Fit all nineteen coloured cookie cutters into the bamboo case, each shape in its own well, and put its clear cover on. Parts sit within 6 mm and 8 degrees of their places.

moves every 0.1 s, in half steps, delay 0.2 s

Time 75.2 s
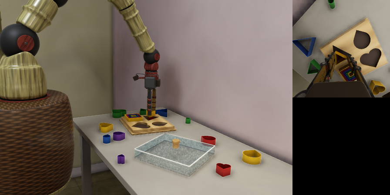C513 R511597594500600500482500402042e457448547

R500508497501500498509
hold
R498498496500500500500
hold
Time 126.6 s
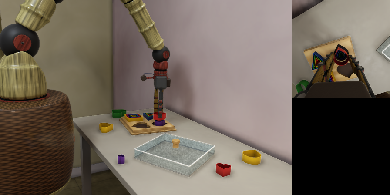C513 R521592570500600501508501400052e462443533

R500520497
R500524497501500498500
R500526497
R500522497
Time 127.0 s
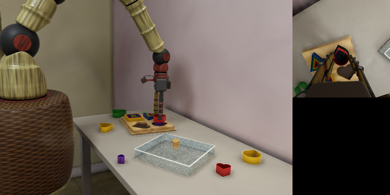C513 R522595570500600501508501400052e463445534

R500514497
R500508497500500500510
R500502497
hold
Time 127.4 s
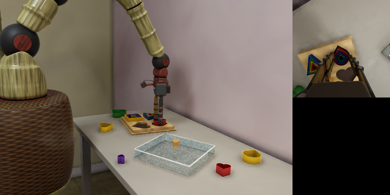C513 R522600570501600501508501400052e465448535

hold
hold
hold
hold
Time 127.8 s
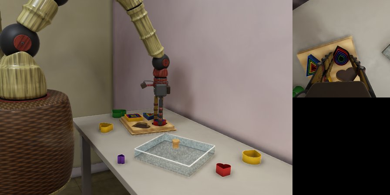C513 R522601570500600501508501400062e465448535

R498490499
R500482497500500500515
R502472494
R510466487500498500500
R525466469500494500500
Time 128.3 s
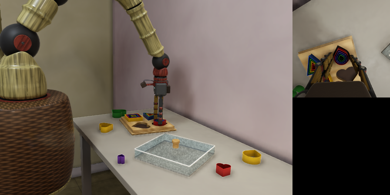C513 R522599570501600501508501400063e465447535

R544470450500490500500
R559480434502486501500
R569488424500486500500
R573494417500484500500
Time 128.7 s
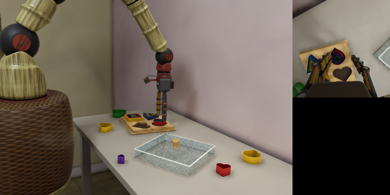C513 R527593565501600501512501401078e465444530

R572496419500484500500
R572498419498484499500
R572498419498484499500
R574496420498484499500
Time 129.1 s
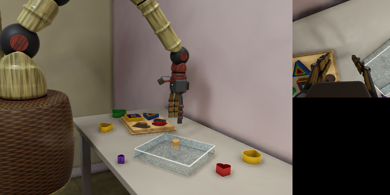C513 R542592548500600502523502403078e473447521

R572496419498484499500
R571496421500484497500
R573496422500484497500
R571498421498484499500
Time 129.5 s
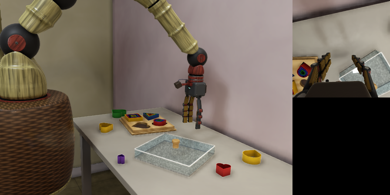C513 R558592531499600501535501406078e481453512

R573498422498484499500
R573496422498484499500
R573496422500484497500
R570496422500484497500
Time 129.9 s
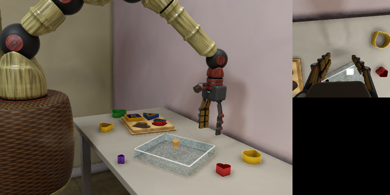C513 R573592514499600501546501411078e488461502

R568498421498484499500
R567502426498484499500
R564510430500486497500
R553514442500490497500
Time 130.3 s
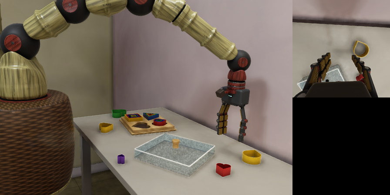C513 R589592497499600501556501417078e496473493

R539514457500492497500
R522510474498494499500
R508506489
R500502497
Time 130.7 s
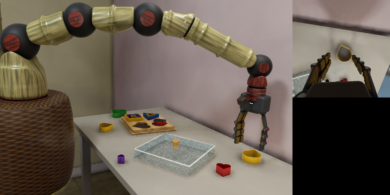C513 R601595484499600501563501423078e502489487

R494500501500500497500
R494496501
hold
hold
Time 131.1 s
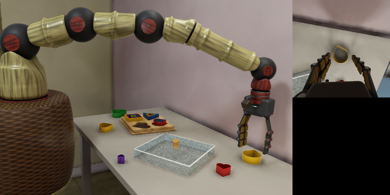C513 R603597482500600501564501424078e502493486

hold
hold
hold
R492494504
R491494506
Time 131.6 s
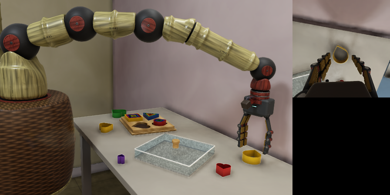C513 R603597482500600501564500424078e502493486

hold
R494494501
hold
hold
